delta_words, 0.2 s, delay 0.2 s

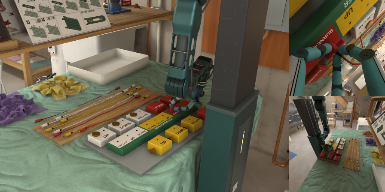R 146 678 1391, -73 68 13, -66 -74 17, 14, tips 0 -20 152, 11 6 151, -12 7 151. Base. Camera 1549, 1 42 91, 100 -2 0

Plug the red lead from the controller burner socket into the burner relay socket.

R right 38 up 61 away 15 tipaway 9 ccw 3 tipright 2 open 7t500502501i506504502m495503501
